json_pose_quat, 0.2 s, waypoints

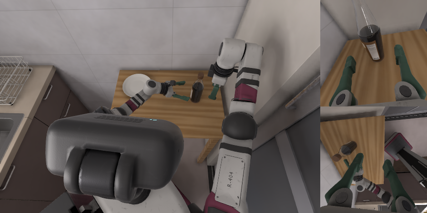R 507 98 335, 0 0 -100, -90 -43 0, 53. L 546 280 110, 77 -52 -37, -56 -83 0, 100. Camera 78 -76 919, 31 40 -86, 74 -67 -5
{"right": {"position": [0.507, 0.098, 0.335], "rotation": [0.002, -0.845, 0.535, 0.001], "gripper": 0.053}, "left": {"position": [0.546, 0.280, 0.110], "rotation": [0.165, 0.792, -0.245, 0.535], "gripper": 0.100}}

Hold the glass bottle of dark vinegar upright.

{"right": {"rotation": [0.002, -0.823, 0.568, 0.001]}, "left": {"position": [0.561, 0.272, 0.096], "gripper": 0.086}}
